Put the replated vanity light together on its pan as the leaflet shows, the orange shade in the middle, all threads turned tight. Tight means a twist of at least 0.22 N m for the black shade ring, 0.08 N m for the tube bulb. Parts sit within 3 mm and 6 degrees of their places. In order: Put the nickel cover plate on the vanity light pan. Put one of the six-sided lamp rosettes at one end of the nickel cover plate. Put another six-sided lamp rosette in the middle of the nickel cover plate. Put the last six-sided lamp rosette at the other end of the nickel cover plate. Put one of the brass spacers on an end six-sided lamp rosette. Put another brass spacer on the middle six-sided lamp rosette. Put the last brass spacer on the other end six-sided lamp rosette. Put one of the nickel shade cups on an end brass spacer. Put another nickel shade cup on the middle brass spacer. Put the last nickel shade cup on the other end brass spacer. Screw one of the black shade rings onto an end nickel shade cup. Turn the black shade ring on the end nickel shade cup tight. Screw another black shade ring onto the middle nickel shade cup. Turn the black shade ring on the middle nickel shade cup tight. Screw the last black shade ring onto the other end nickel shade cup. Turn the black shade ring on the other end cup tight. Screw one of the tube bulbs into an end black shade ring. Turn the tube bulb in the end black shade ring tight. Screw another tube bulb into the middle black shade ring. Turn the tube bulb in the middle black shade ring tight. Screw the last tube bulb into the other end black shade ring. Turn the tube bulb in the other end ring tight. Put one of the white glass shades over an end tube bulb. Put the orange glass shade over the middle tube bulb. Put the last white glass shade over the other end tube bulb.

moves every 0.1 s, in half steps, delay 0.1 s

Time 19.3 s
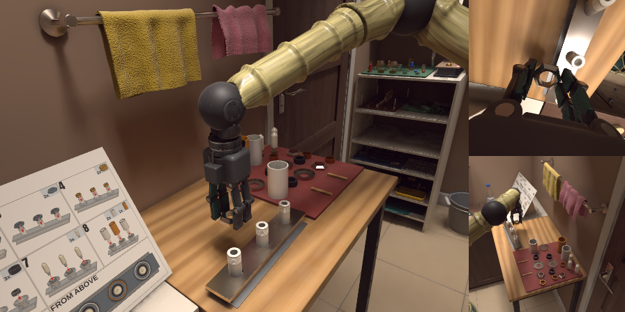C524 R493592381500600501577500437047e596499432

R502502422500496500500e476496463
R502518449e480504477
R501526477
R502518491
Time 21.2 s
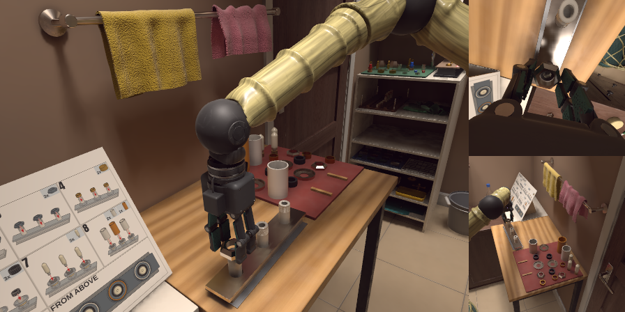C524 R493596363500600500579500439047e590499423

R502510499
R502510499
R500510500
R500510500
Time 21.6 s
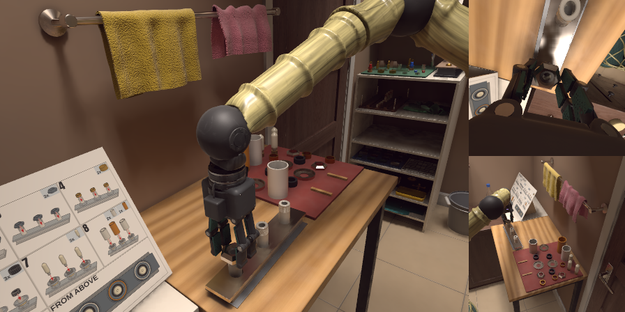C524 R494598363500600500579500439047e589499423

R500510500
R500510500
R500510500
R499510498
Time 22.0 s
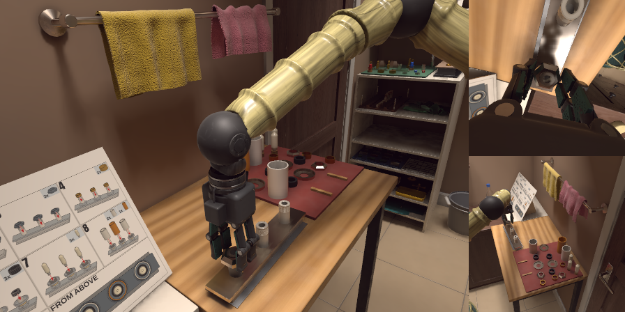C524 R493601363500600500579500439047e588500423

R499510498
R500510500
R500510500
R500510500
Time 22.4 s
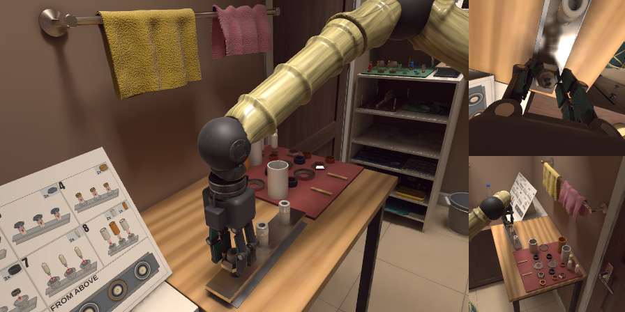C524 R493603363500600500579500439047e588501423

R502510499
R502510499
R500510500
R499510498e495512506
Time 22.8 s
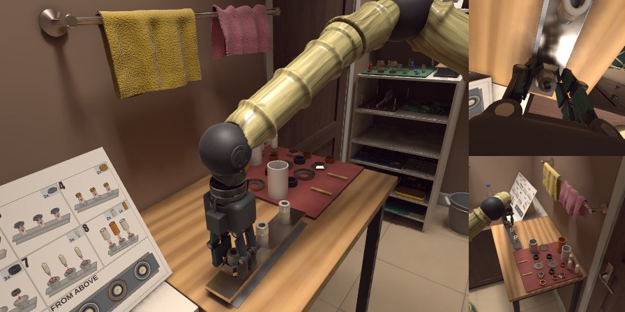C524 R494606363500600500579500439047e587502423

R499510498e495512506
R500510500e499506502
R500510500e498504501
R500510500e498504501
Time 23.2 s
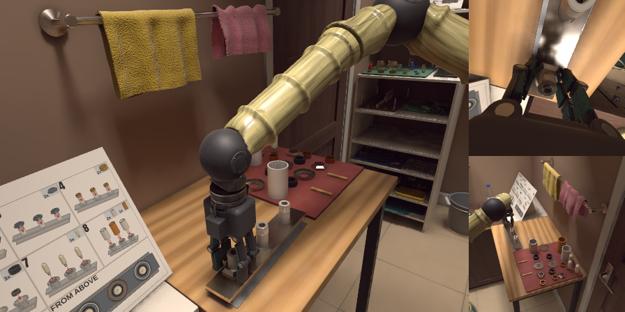C524 R493608363500600500579500439047e586504424

R500508500e498502501
hold
hold
hold
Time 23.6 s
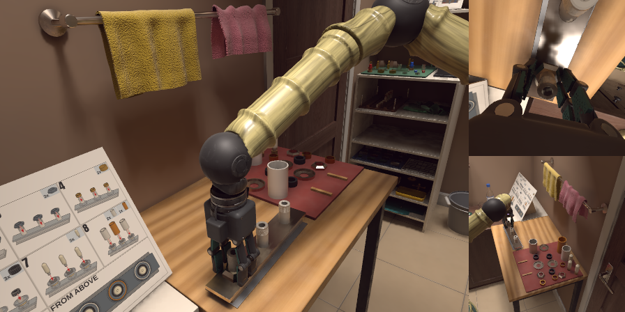C524 R493609363500600500579500439047e586504424

R500500500
hold
hold
hold
R500500500500500500512
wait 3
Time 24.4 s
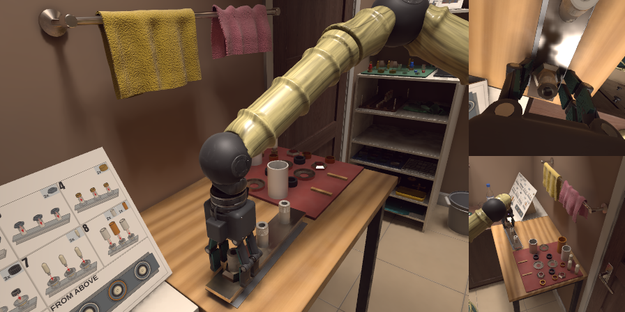C524 R493609363500600500579500439059e586504424

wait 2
R500476500
R504448505500502500500
R511426522500508500500e534466515
R516418541500514500500e545462526
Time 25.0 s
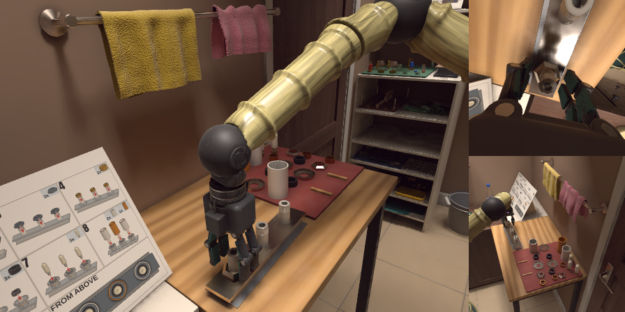C524 R494604363500600500579500438059e588502424

R524428566500520500500e555462536
R530444581500526500500e560466540
R534462592500530500500e561474544
R535476596499532498500e559480545
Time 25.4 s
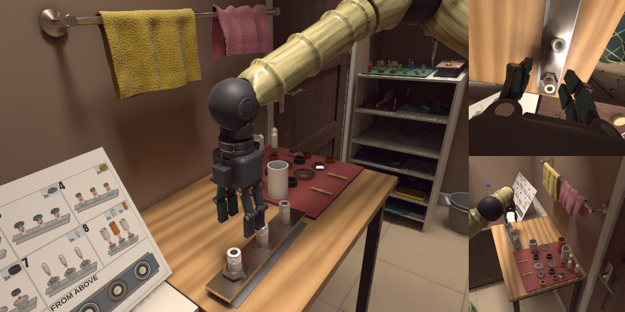C524 R499588377499600500568501427059e600493431

R538486599499532498500e559486545
R539492601500532500500e559490545
R539498601500532500500e556492542
R538500599501532498500e553494538
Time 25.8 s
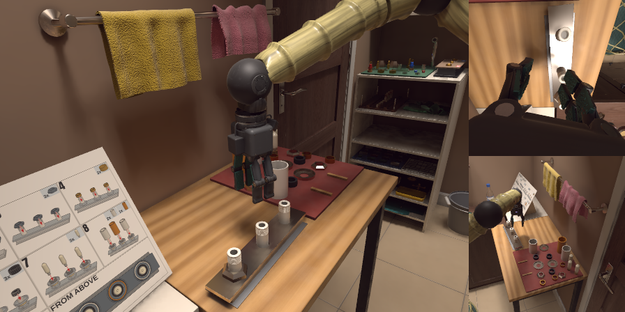C524 R507585398499600500549500413059e614490441

R538500599501534498500e553496536
R538500597502532499500e554496534
R538500599500532500500e553498532
R538500599500532500500e551500531
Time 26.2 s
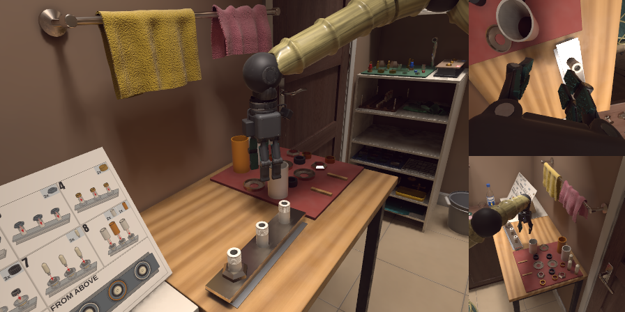C524 R515585421500600500525500403059e626489450

R538500599502532499500e550502529
R538500599502532499500e547504525
R538500599502534499500e545504524
R539498601502534499500e543504525
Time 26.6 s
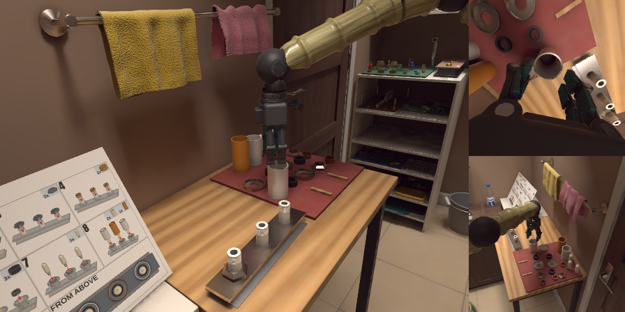C524 R524585443499600500501500400059e637490457

R538500599500532500500e540506521
R538500599499532498500e537508520
R538500599501532498500e535510519
R536500600502532499500e532510517
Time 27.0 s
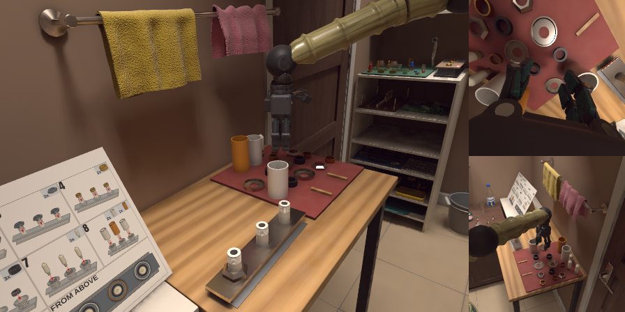C524 R532585465500600499475499403059e647491462

R538502597502532499500e530512518
R537504595502532499500e526512517
R533512590502530499500e522514516
R532522584502528499500e515518516
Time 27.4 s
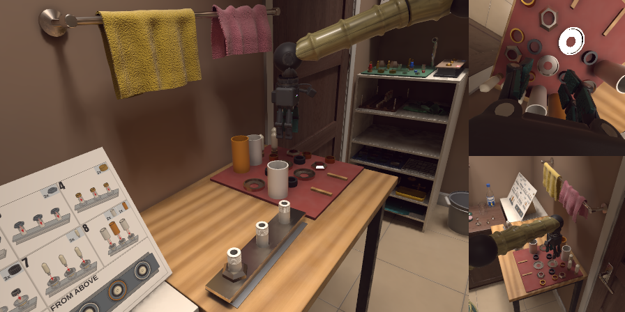C524 R540586487500600499452499412059e654494467

R528534573502524499500
R525546561502520499500
R517554543502514499500
R510560526500508500500
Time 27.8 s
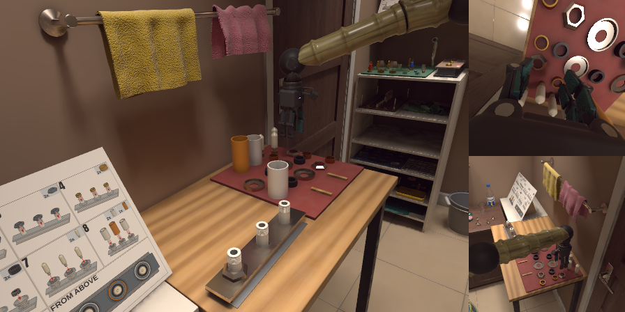C524 R547593504500600500436500423059e656499470

R503552511500504500500e495524512
R503540503502502499500e497520509
R502520499e499508504
hold
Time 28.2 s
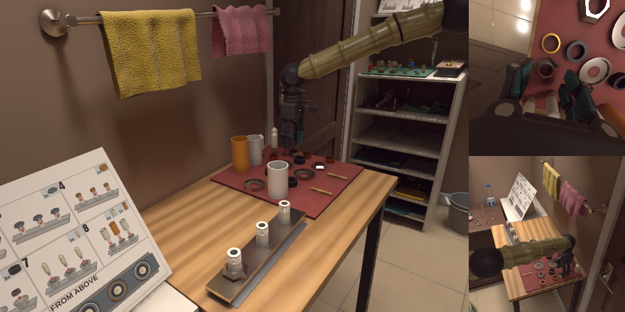C524 R548605509500600500433500426059e655504473

hold
R499500498
hold
hold
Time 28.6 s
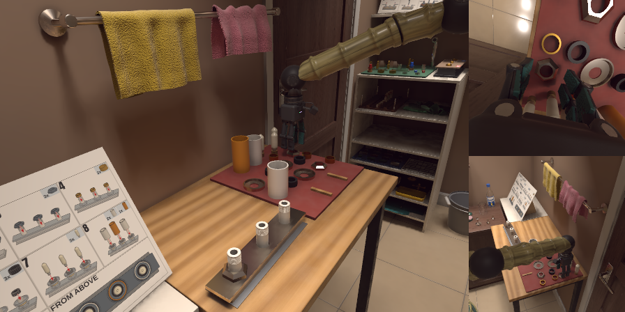C524 R548605508500600500433500426059e655504473

hold
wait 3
R502516499
R502532499
R502538501
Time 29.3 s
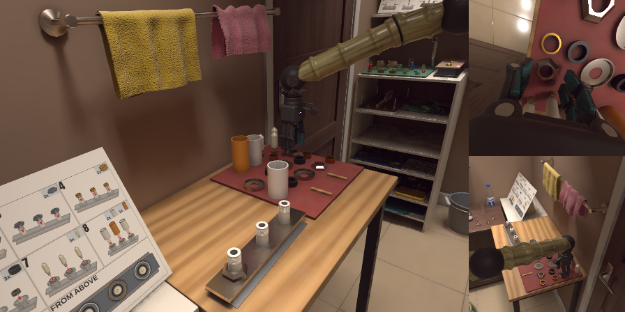C524 R548607508500600500433500426059e654505473

R500530500
R499514498
hold
hold
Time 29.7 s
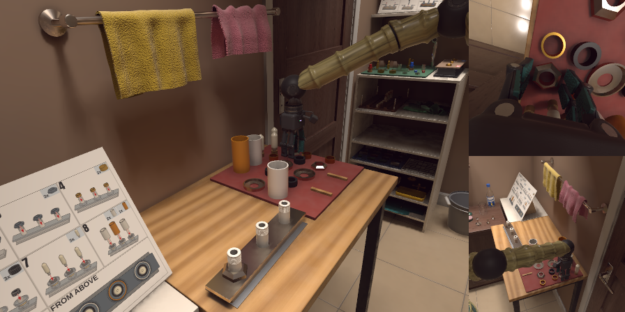C524 R548613509500600500433500426059e653507474

R500500500500500500474
hold
R499498498
hold
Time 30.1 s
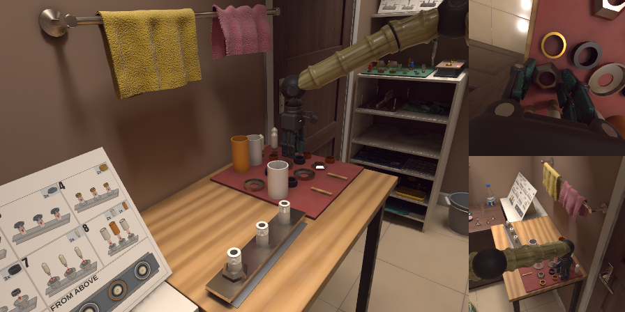C524 R548613509500600500433500426048e653507474

hold
hold
R499474498
R498446494e515482493
R494422479e517470487
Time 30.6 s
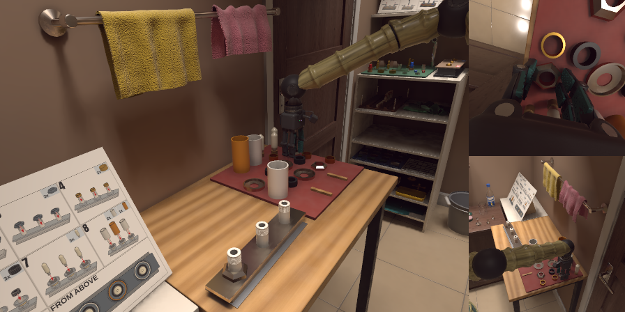C524 R548612509500600500433500426047e653506474

R489414462e511462480
R480422439500498500500
R475434422
R471450411
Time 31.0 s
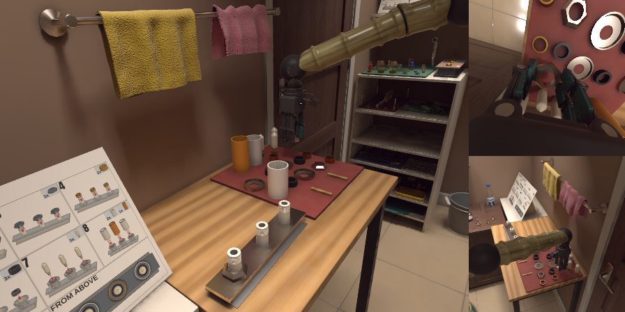C524 R546595501500600500434500425047e656498470

R469464405e481466470
R466478402500498500500e477474473
R468486401e475474472
R468490399498498501500e470474469
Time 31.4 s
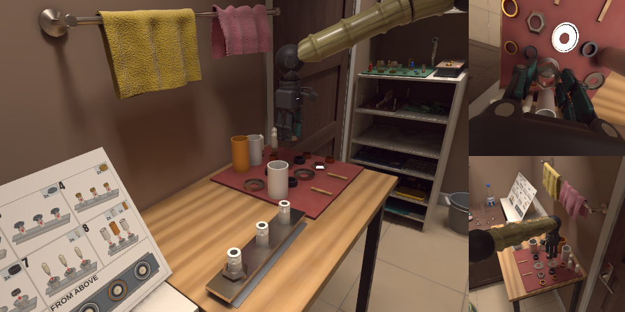C524 R539586480500600501434500425047e652490463

R468492399e466476471
R466492400498498501500e466478469
R468492399e462478465
R468494399500498500500e462480463
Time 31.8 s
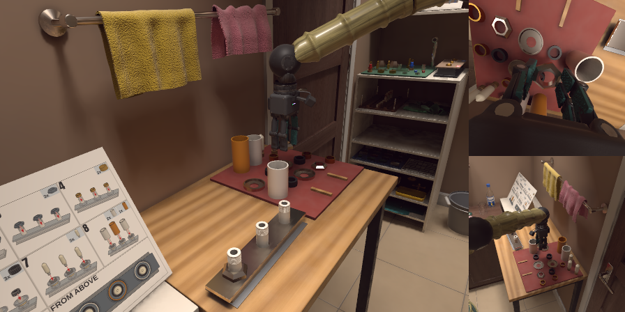C524 R532585458500600500435500424047e645484455

R467492397e459480462
R468492399498498501500
R468492399
R468494401500498500500e458486456
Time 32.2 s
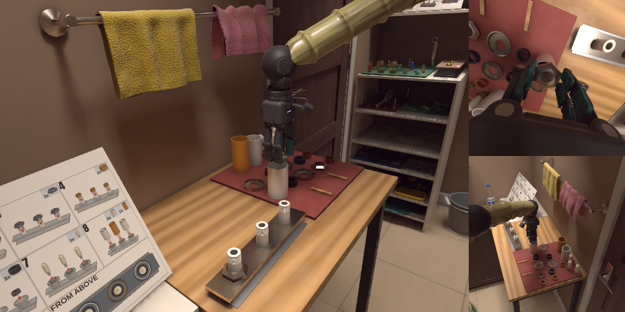C524 R525583436500600500436500423047e636479446

R468494399500498500500e458488456
R468494399498498501500e457488454
R468492401498498501500e457488454
R469496403500498500500e457492452
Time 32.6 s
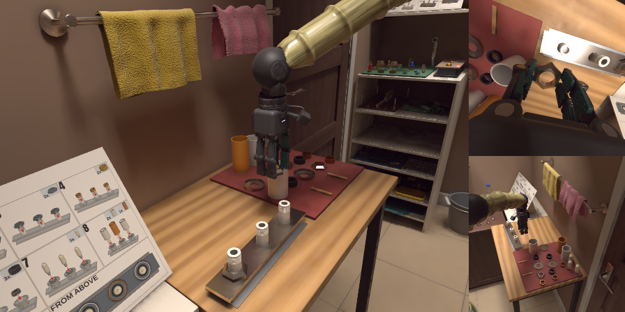C524 R518582413500600500437500422047e626476436

R470502407500498500500e456494451
R472512412498498501500e455500455
R475522424e457504463
R480538441e460510472
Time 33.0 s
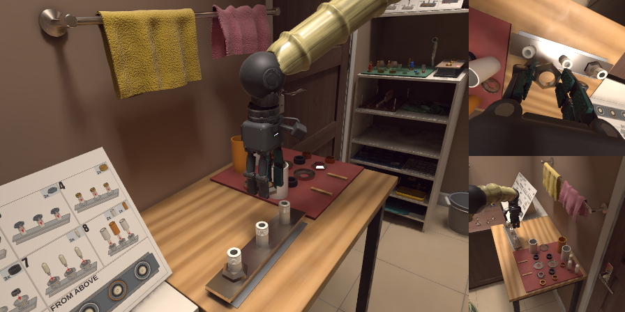C524 R512583393500600500438500421047e616474425

R488548460501498502500e465514481
R494546479
R498536492
R501520498
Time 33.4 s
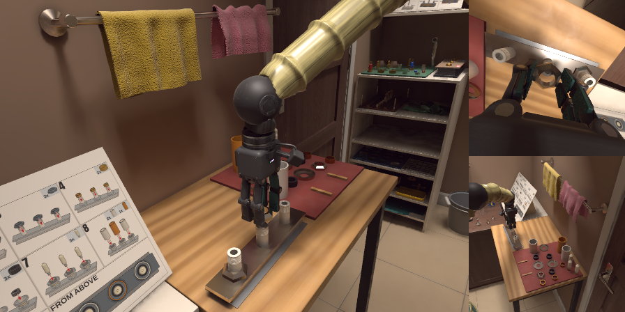C524 R509592383500600501439500421047e608477420

hold
R500498500
hold
hold
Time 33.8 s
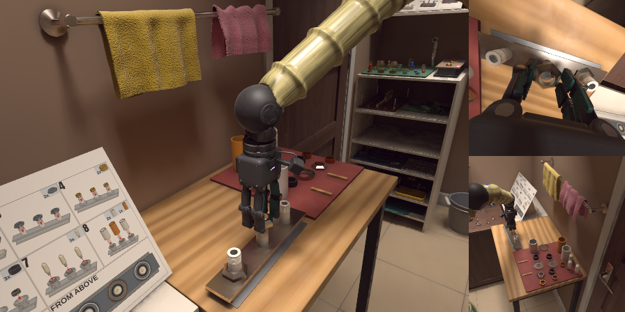C524 R509595383500600500439500421047e607478419

hold
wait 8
R500502500
R500506500
R500508500
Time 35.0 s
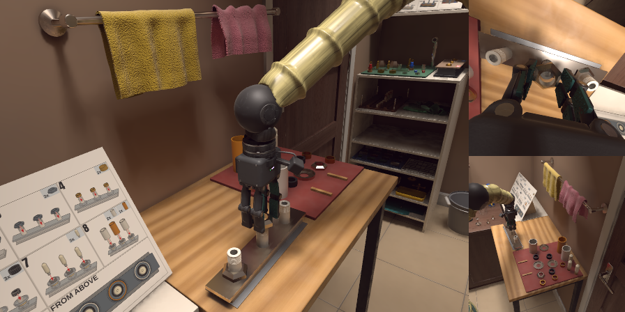C524 R509595383500600500439500421047e606478420

R500510500
R500510500
R500510500
R500510500
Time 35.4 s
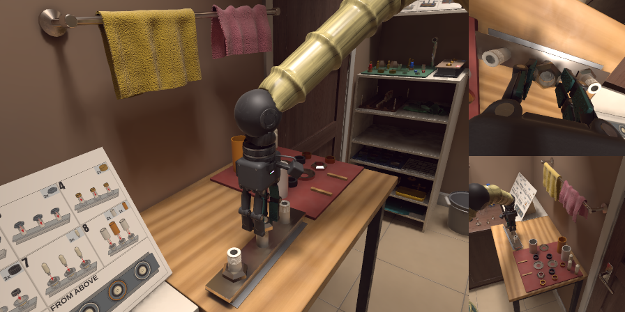C524 R508597383500600500439500421047e606479419

R502510499
R502510499
R500510500
R500510500
